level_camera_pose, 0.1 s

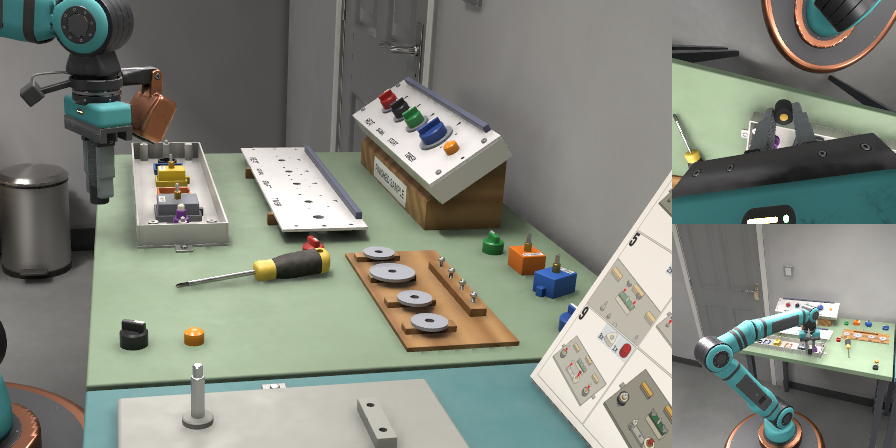R -310 373 1265, 0 100 -1, -63 1 77, 24. Base. Camera 448, 1 31 95, 100 -4 0
R422593566500600499437501577024 B500500500

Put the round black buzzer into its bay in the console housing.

R420593579501600500435500576000
